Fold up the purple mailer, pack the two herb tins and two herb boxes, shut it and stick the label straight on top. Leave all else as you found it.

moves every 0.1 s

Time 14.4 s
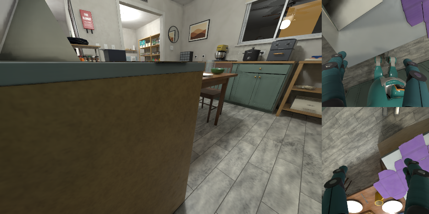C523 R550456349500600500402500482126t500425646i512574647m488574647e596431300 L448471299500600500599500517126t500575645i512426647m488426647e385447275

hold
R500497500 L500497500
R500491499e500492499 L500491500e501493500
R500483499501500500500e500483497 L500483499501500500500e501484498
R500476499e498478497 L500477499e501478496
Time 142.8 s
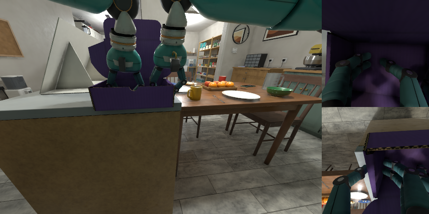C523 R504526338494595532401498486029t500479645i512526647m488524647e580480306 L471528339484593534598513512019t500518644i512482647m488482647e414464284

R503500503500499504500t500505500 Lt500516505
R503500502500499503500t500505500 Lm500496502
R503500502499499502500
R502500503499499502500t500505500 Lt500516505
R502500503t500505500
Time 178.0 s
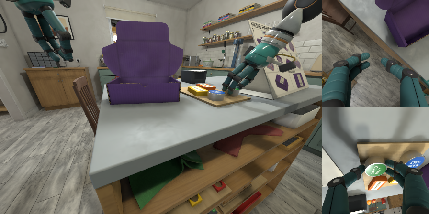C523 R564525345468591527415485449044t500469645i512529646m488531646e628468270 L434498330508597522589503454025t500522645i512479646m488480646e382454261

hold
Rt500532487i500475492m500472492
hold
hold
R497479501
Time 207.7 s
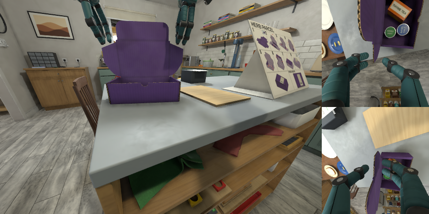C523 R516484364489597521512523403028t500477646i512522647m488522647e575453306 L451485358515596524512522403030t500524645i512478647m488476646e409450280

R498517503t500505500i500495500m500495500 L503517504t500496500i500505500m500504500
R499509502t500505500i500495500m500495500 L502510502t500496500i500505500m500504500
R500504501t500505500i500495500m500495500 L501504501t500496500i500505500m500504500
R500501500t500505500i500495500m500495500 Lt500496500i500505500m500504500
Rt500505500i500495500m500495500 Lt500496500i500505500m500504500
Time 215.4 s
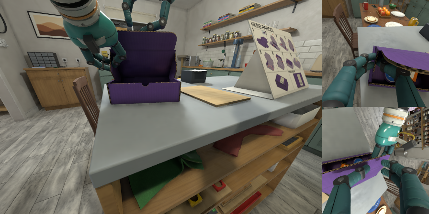C523 R484480333443580482419442498024t500480645i512521647m488521646e577459306 L463504336489554583598494517000t500508645i512495645m488492645e397458275

R502501501 Lt500501500i500499500m500499500
R501501501500499500500 Lt500502500i500498500m500498500
Rt500496501 Lt500503500i500497500m500497500
R500500500 Lt500503500i500496500m500496500
L500500500t500513500i500484500m500487500
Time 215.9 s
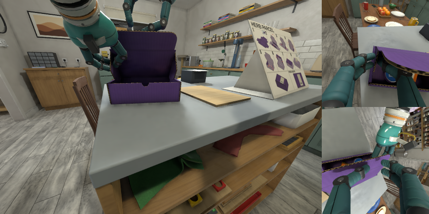C523 R484480333443580481419442497025t500478645i512521647m488521646e577459306 L463504336489555583599495516006t500512645i512491646m488488646e397458274

L501497495t500520500i500478500m500480500
L502493489t500526501i500472501m500474501
Rt500497501 L502490485t500528501i500471501m500471501
Rt500497501 L499490484t500528500i500471500m500471500
L480492488t500524500i500475500m500475500
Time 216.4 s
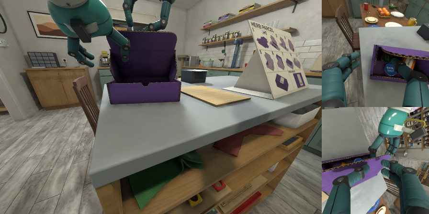C523 R484480333443580481419442497026t500478646i512521647m488521646e576459306 L463499329489554583599495516082t500550646i512452647m488451647e396456274

Rt500497501 L459494492t500516499m500485499
L449492493e459488457
L451487496
L460476507
R500502498t500499500 L471468519499501500500
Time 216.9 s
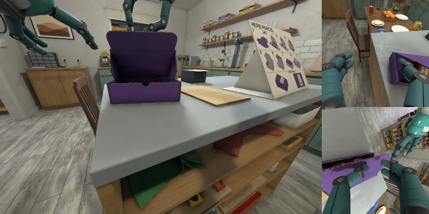C523 R484480333443580481419442497027t500476646i512521647m488521646e577459306 L438490330489555583599495516104t500561646i512440647m488440646e377450253

R501511491501500500500 L493469533497503500500
R503521483503500500500 L514476542494505499500
R504526481504500501500t500499500 L532493539487511497500
R503528481504500501500t500499500 L542508531480517496500e526496530
R502530483504500501500e517510495 L545515526478520495500e532499533
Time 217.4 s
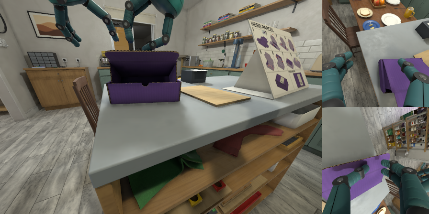C523 R485492324443581486419442493026t500477645i512521647m488521646e585465304 L452486349508573568600492497105t500562645i512440647m488440646e386445262

R502530486504500501500t500499501 L545516525478520495500
R502526490504500500500 L543515524479519495500
R501521494503500500500 L541514523480518495500
R500514497 L534513519484515496500
R500507498 L526511515488512497500
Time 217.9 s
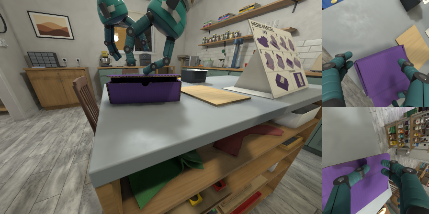C523 R486503320442581490419442490026t500478646i512521647m488521646e590469302 L475494360531590531593478471105t500562645i512440647m488440646e410451280

Rt500499500 L521510513490510498500
L520510513490509498500
L521516510491508498500
L519529506493506498500
R500504499502500501500 L515540500496503499500
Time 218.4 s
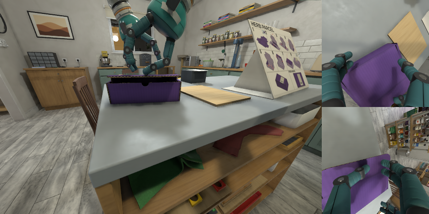C523 R486503320442581491420441490025t500479645i512521647m488521646e590470303 L486505364537592510587469461105t500562645i512440647m488440646e435458288

R500512497506500501500 L509542493498501500500
R500517496510500501500t500498500 L505533491
R500516496513500502500 L502516495
R501513499515500502500
R501513502518500502500t500498501
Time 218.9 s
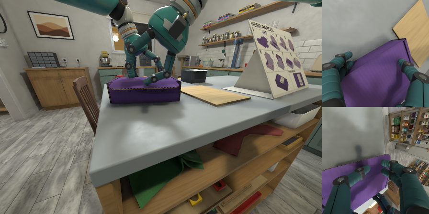C523 R486511319440579510421443476023t500480644i512521647m488521646e594472301 L488516361537592509587469461105t500562645i512440647m488440646e432465289

R499514505519500503500
R499512507518500503500t500494502
R499511509517500502500t500492503 L500500500500500500500
R499512511516500502500t500490503 Lm500502501
R499511509512500502500t500489504
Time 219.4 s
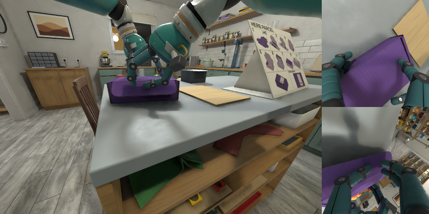C523 R486515323436569533424450458019t500484643i512521647m488521646e598477298 L488516361537592510587469461108t500562645i512440647m488434645e432465289

R499508507506501501500t500487504 Lm500506502
Rt500485505 Lm500508502
Rt500484505 Lm500510502
Rt500483505 Lm500511503
Rt500482505 Lm500512503
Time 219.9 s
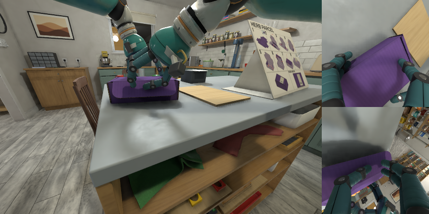C523 R486516323435567536425451457021t500483644i512521647m488521646e598479298 L487516361537592510587469460108t500562645i512440647m488435645e432465289

Rt500481505 Lm500512503
R500503503495500499500t500481505e499493501 L502501500m500513503
R501497500486500497500t500480504 L502501501m500513503
R502493496478501496500t500481504 L502500502m500513502
R502490493476501497500 L502499501499499499500
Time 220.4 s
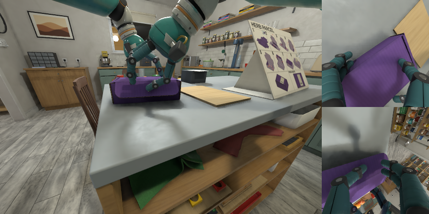C523 R486514321438575523423446467032t500472647i512521647m488521646e597473299 L487516362537592510587469461105t500562645i512440647m488440647e434465289

R501482490475500497500t500491501 L502497501500500498500
R501470488473500496500t500497500 L501495500500500497500
R501465485477502494500t500503499 L499493500500500496500m500502500
R503473481488508488500t500510498 L498491499501500494500m500499500
R504482479496512482500t500512498 L498490499501500493500m500498500
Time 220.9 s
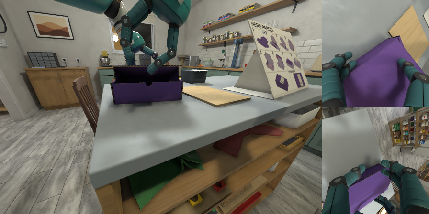C523 R488500311451587497413451496034t500470647i512521647m488521646e591464302 L488512362544589510584463460101t500562645i512440647m488447648e431465288

R504485480499514480500t500510498 L498489499501500493500m500496500
R501487488500513482500 L499491499501500494500m500494499
R495491500500509487500 L500496500501500497500
R492495506500505492500 Lm500496499
R495498505
